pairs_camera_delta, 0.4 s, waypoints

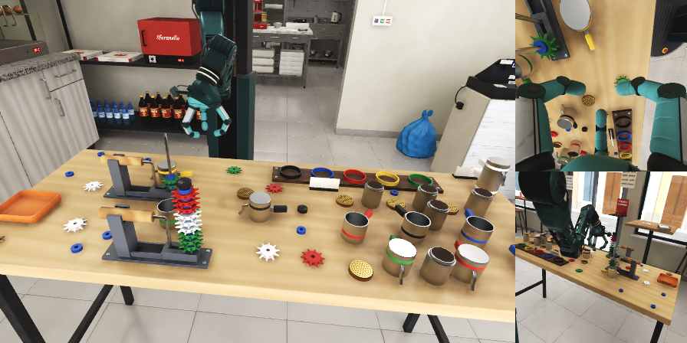R -154 -112 891, -3 86 51, 71 -34 62, 50, tips 0 -34 138, 29 16 138, -29 16 138. Base. Camera 521, 3 -86 -51

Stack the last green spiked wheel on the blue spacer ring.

position x=+70 y=+88 z=+108 rotation rx=+0.3 ry=-9.3 rz=-5.6 grip=-1 thumb thumb_x=+0 thumb_y=+0 thumb_z=+0 index index_x=+0 index_y=+0 index_z=+0 middle middle_x=+0 middle_y=+0 middle_z=+0
